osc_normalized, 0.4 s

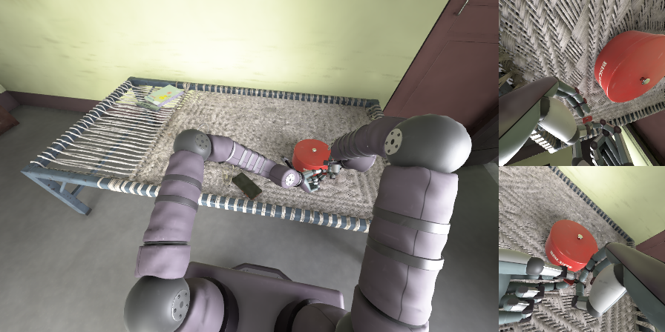R 655 -241 551, 0 0 -100, 100 7 0, 0, tips 17 31 121, 17 50 122, 7 38 66, -9 36 58, -23 35 52. L 646 -209 554, 53 -85 0, -1 0 100, 16, tips 15 -27 139, 24 -58 141, 6 -58 141, -9 -32 70, -22 -32 63. Camera 49 13 1264, 63 12 -77, 18 -98 0

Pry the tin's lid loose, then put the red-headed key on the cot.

[0.000, 0.000, 0.000, 0.000, 0.000, 0.000, 1.00, 0.000, 0.000, 0.000, 0.000, 0.000, 0.000, 0.000, 0.000, 0.000, 0.000, 0.000, 0.000, 0.000, 0.000, 0.000, 0.007, -0.007, 0.001, 0.000, 0.000, 0.000, 0.84, 0.001, -0.032, 0.006, 0.004, 0.037, 0.004, 0.000, 0.040, 0.005, 0.000, 0.000, 0.000, 0.000, 0.000, 0.000]
